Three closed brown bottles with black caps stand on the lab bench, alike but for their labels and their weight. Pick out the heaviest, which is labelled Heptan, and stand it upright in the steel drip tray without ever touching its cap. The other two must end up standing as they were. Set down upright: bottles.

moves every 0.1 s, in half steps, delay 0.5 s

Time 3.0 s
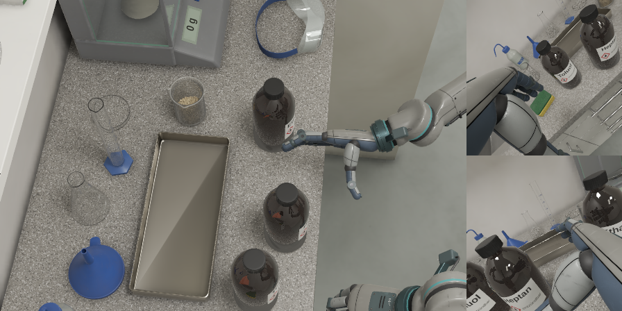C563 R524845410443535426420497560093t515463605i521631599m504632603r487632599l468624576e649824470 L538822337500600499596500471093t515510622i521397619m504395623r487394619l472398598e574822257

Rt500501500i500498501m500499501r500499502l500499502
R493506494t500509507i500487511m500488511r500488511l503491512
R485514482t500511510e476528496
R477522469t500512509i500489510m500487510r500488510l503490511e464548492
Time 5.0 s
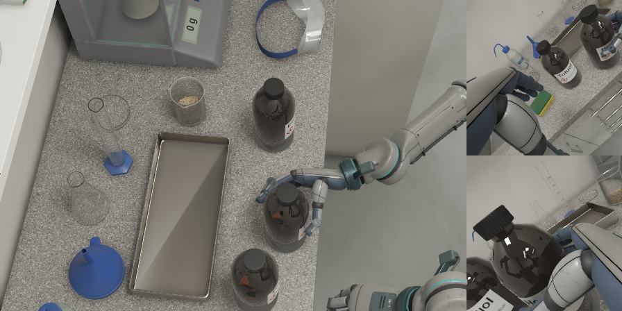C563 R510854395443526422420500559093t515490621i521606617m504610619r488611617l471606595e629849465 L538822336500600499596500471093t515510622i521397619m504395623r487394619l472398598e574822257

Rt500512500i500507498r500501500
Rt500508501i500504499m500501500r500504500
Rt501519501i500494502m500499500
Rt502529498i500486503m500493500
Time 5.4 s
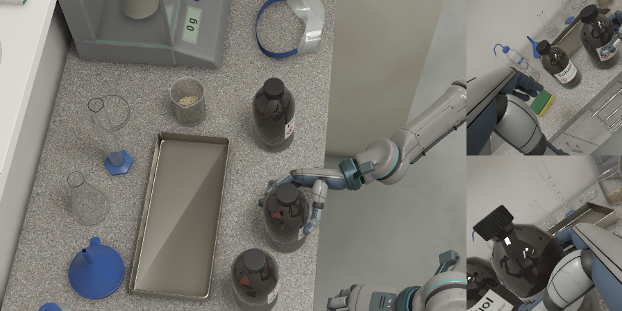C563 R510854395443526422420500559088t515496622i521599620m504600623r488595619l472594602e629849465 L538822337500600499596500471093t515510622i521397619m504395623r487394619l472398598e574822257

Rt502534497i499484503m500489500r500497500
Rt502535496i499485503m500486500r500495501l500499501
Rl500498501
Rm501486499
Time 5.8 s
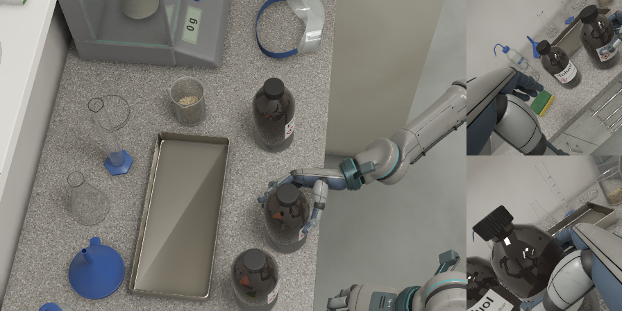C563 R510854395443526422420500559084t515500622i521604619m504595623r487595619l472595602e629849465 L539822336500600499596500471093t515510622i521397619m504395623r487394619l472398598e574822257

Rt502535495r500497500
hold
hold
R498490501
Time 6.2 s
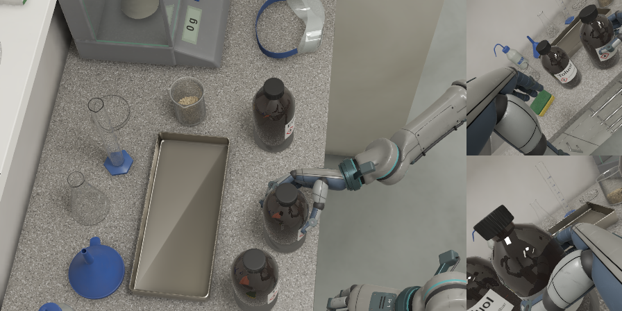C563 R510854395443526422420500559079t515502623i521597621m504595623r487594620l472595602e629849465 L538822336500600499596500471093t515510622i521397619m504395623r487394619l472398598e574822257

R498472501
R492448502
R483430501t506535495i501489502r501495501
R465424505501506502500
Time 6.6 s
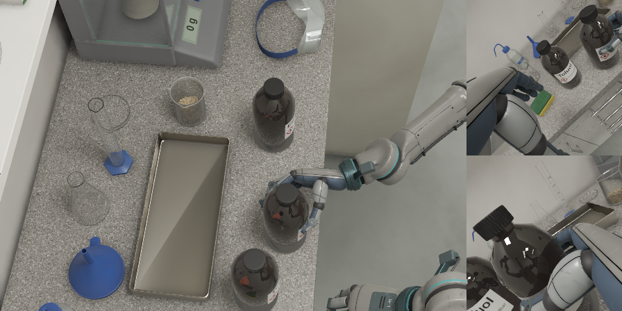C563 R510854395443526422420500559079t515502623i521598621m504594623r487594620l472593603e629849465 L538822336500600499596500471093t515510622i521397619m504395623r487394619l472398598e574822257

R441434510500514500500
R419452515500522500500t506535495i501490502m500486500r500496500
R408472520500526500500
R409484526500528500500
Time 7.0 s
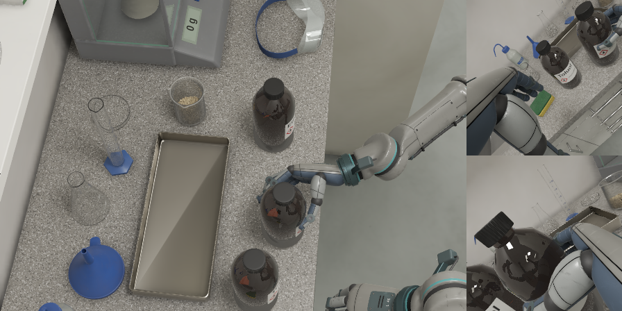C563 R508847395443526422420501560079t511502622i520597621m504595623r487595619l472593603e628845465 L538822337500600499596500471093t515510622i521397619m504395623r487394619l472398598e574822257

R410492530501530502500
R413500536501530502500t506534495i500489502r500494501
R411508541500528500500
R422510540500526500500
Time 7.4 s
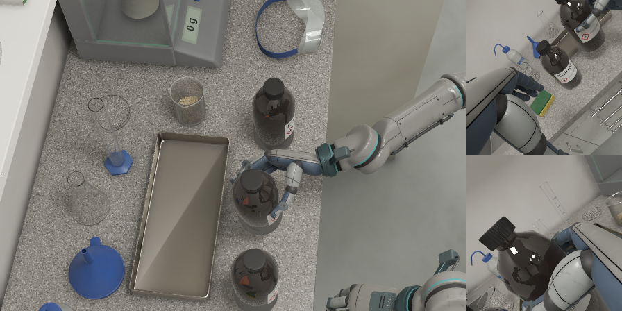C563 R493836398434527430427500568079t513502622i521598621m504595623r487595620l472593603e620837458 L538822337500600499596500471093t515510622i521397619m504395623r487394619l472398598e574822257

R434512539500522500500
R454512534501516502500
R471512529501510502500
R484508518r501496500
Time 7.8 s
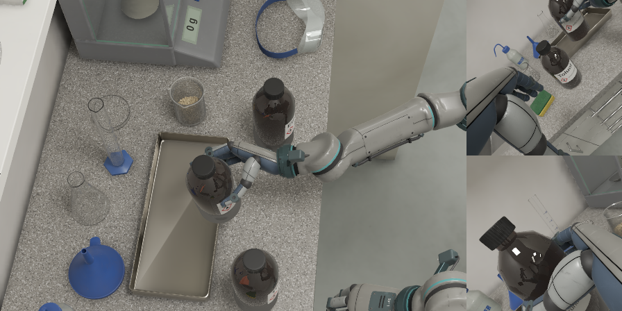C563 R472835406421526445443500582079t513502622i520598621m503595623r487594619l472593603e606836443 L538822337500600499596500471093t515510622i521397619m504395623r487394619l472398598e574822257

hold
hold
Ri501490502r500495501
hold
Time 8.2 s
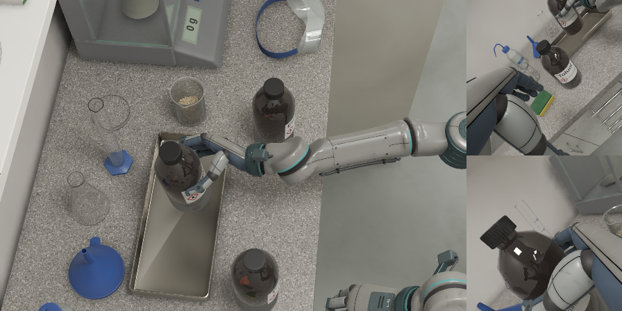C563 R459839413414526455454500589079t514502623i520598620m503595623r487594620l472593603e597837424 L538822337500600499596500471093t515510622i521397619m504395623r487394619l472398598e574822257

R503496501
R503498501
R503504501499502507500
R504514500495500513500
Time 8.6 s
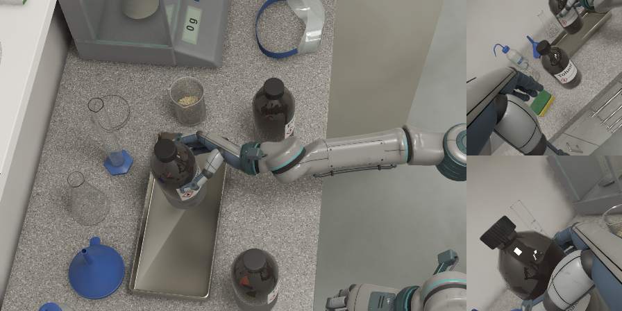C563 R457840415414526456455500589079t514502623i520598620m503595623r487595619l472593603e596838418 L538822337500600499596500471093t515510622i521397619m504395623r487394619l472398598e574822257

R504532498495500513500
R503542501496500511500
R502536499
R502522499499500503500
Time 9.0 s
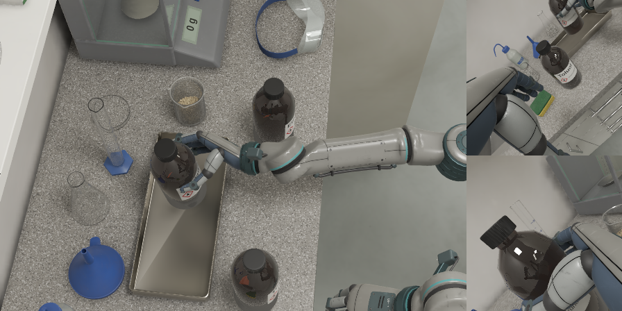C563 R457840415414525457455500589079t514503623i520598620m503595623r487595620l472593603e595839418 L538822337500600499596500471093t515510622i521397619m504395623r487394619l472398598e574822257

R504512498
R504504498
R503502501500500500500
hold
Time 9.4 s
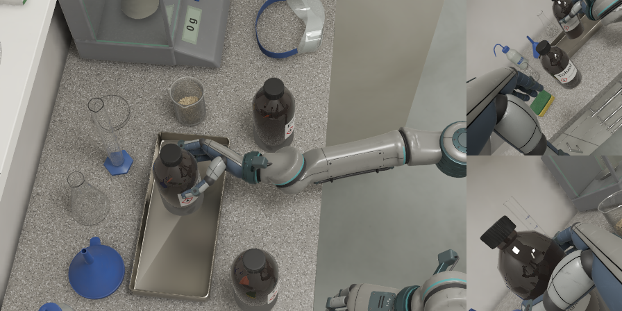C563 R457848415412516456455499589079t514503623i520598620m503595623r487594620l472593603e596843422 L538822337500600499596500471093t515510622i521397619m504395623r487394619l472398598e574822257

hold
R501502502t501524498i500493502m500489500r500497500
R503500501t500507500i500498500m500497500r500499500
R503500503t500499500i500501499m500501500r500502500l500501500
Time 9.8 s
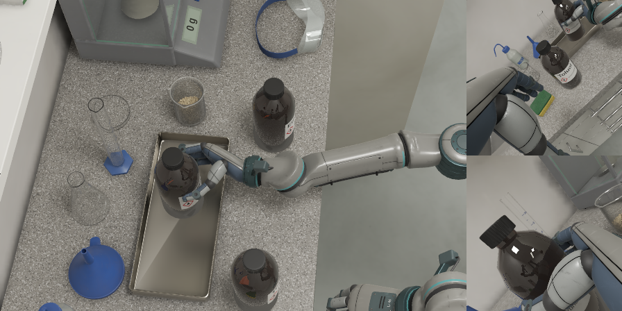C563 R457850415412516456455498589079t515503623i521598620m503595623r487594620l472593603e596845422 L538822336500600499596500471093t515510622i521397619m504395623r487394619l472398598e574822257

R503498503t500497500i500505498m500504500r500504500l500503499
R503498503t500494500i500506497m500506500r500506500l500505497
R505494502t500481495i500517490m500518495r500517495l500511493
R511488504t502479493i500517489m500518493l500515490
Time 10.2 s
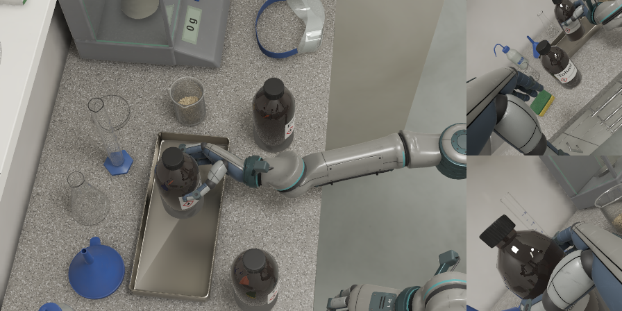C563 R457850415412516456455498589080t516502623i521600620m504595623r487594620l472593603e596845422 L538822336500600499596500471093t515510622i521397619m504395623r487394619l472398598e574822257

R517480508t501484494i500513492m500513494r501512495
R523466512t498493496i500504498m500506496r500508496
R529452515t498498499i500497503r500505497l500504497
R532434516
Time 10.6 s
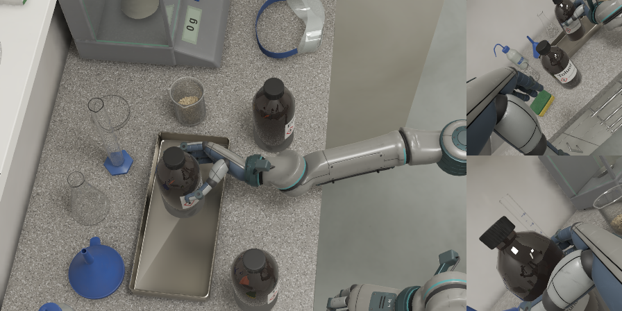C563 R458850416412516456455498589090t515497623i521604618m504600623r487600620l472597601e597845424 L538822337500600499596500471093t515510622i521397619m504395623r487394619l472398598e574822257

R531418514e524466538
R527410512e521462526
R525408511
R519418507
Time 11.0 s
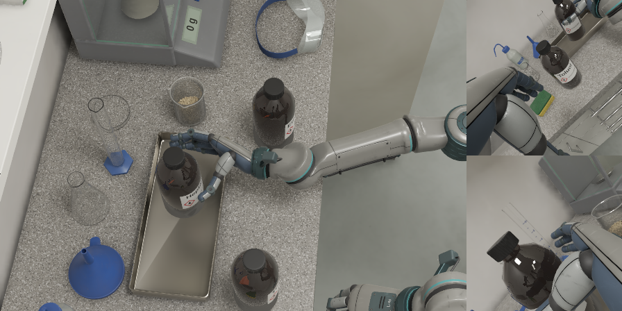C563 R462844418411516456455499589093t515478616i521619609m503616616r487615613l472610592e599843431 L538822337500600499596500471093t515510622i521397619m504395623r487394619l472398598e574822257

R511430506
R507448506
R506464504
R503482501
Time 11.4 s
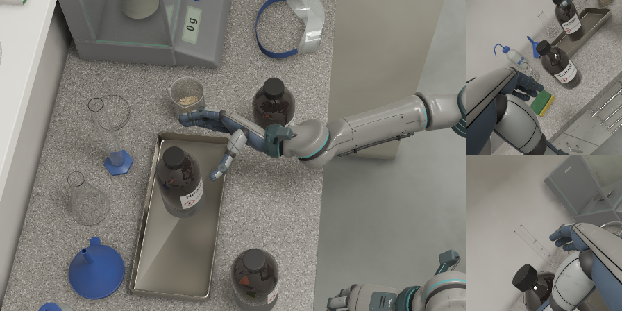C563 R469826421412516456455499589093t514478616i521615612m503617615r487617612l472612590e604835439 L538822337500600499596500471093t515510622i521397619m504395623r487394619l472398598e574822257

hold
hold
hold
R500500500
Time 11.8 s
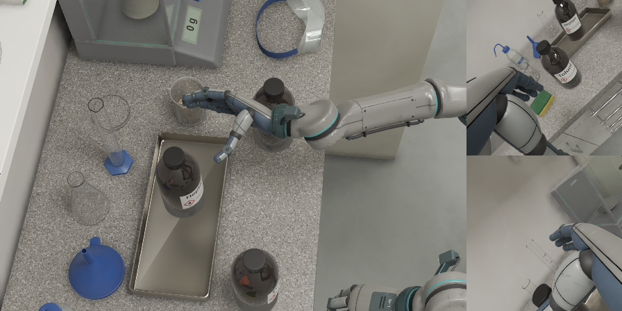C563 R471813422412516456455498589093t514478616i521615612m503617615r487617612l472612590e606827440 L538822336500600499596500471093t515510622i521397619m504395623r487394619l472398598e574822257

hold
hold
hold
hold
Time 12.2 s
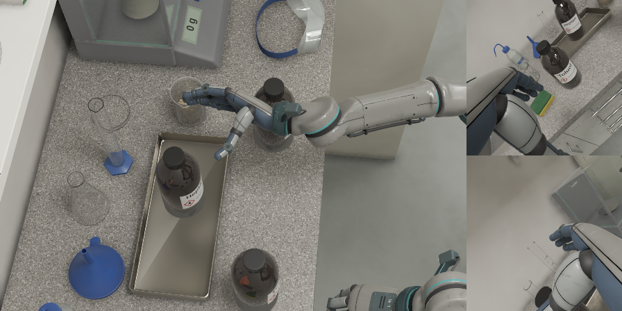C563 R471811422412516456455498589093t514478616i521615612m503617615r487617612l472612590e606826439 L538822337500600499596500471093t515510622i521397619m504395623r487394619l472398598e574822257

hold
hold
hold
hold
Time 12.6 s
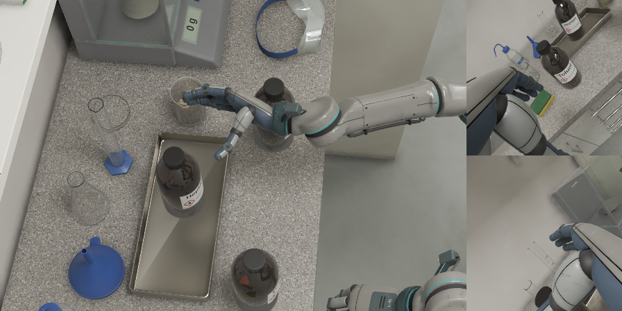C563 R471811422412516456455498589093t514478616i521615612m503617615r487617612l472612590e606826439 L538822337500600499596500471093t515510622i521397619m504395623r487394619l472398598e574822257

hold
hold
hold
hold
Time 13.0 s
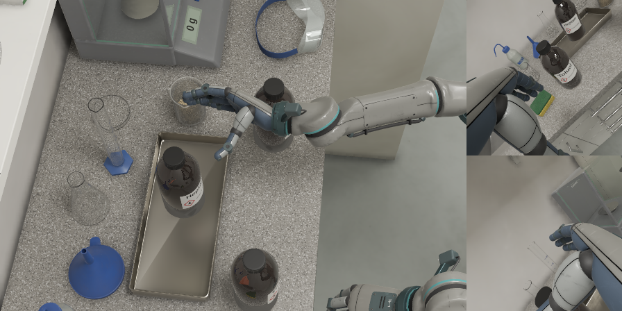C563 R471811422412516456455498589093t514478616i521615612m503617615r487617612l472612590e606826439 L538822337500600499596500471093t515510622i521397619m504395623r487394619l472398598e574822257

hold
hold
hold
hold
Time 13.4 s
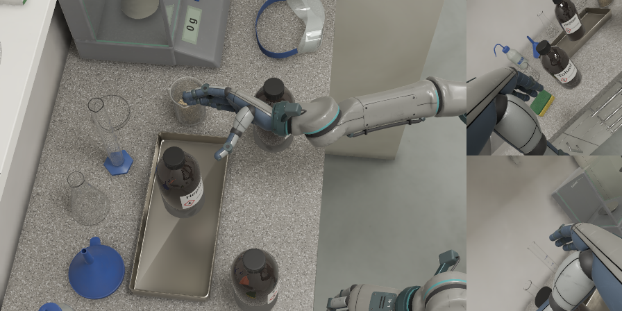C563 R471811422412516456455498589093t514478616i521615612m503617615r487617612l472612590e606826439 L538822337500600499596500471093t515510622i521397619m504395623r487394619l472398598e574822257

done
